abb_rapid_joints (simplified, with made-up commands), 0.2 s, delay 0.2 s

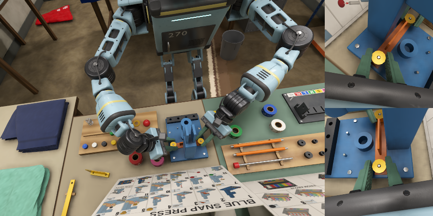R joints 107 31 -92 56 -47 71 -88, 622 -156 42, -11 70 -71, 99 17 1, 25. L joints 113 20 -104 80 -91 29 -1, 622 -38 41, 33 -62 -71, -88 -47 0, 25. Torso joints 397. Base. Camera 876 -165 734, -54 -2 -84, 11 99 -9
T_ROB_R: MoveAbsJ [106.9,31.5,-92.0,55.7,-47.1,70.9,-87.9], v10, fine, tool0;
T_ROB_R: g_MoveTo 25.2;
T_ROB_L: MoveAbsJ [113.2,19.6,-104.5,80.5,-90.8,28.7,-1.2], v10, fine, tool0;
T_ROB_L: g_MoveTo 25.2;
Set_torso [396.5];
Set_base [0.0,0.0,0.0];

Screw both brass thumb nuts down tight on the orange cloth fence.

T_ROB_R: MoveAbsJ [106.9,33.5,-92.5,59.7,-47.6,66.8,-83.4], v80, fine, tool0;
T_ROB_R: g_MoveTo 14.6;
T_ROB_L: MoveAbsJ [111.0,19.7,-101.1,77.6,-83.5,31.4,-13.7], v80, fine, tool0;
T_ROB_L: g_MoveTo 14.2;
Set_base [-0.1,-0.2,0.0];
